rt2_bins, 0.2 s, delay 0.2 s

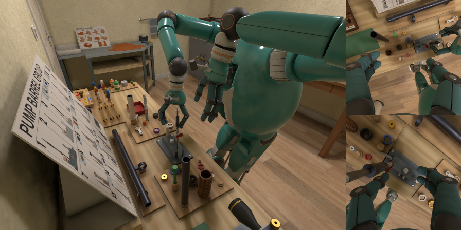R 399 102 161, 15 19 -97, 80 -60 1, 59, tips 0 -39 145, 12 38 146, -12 38 146. L 345 278 334, 27 -3 -96, -9 -100 0, 99, tips 0 59 145, 12 -57 146, -12 -57 146. Base. Camera 542 733 617, -19 -82 -54, -97 23 -1

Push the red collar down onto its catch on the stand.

0 129 128 127 128 127 129 134 128 128 128 128 128 128 128 128 128 128 128 128 128 128 128 53 128 128 128 128 128 128 128 128 128 128 128 128
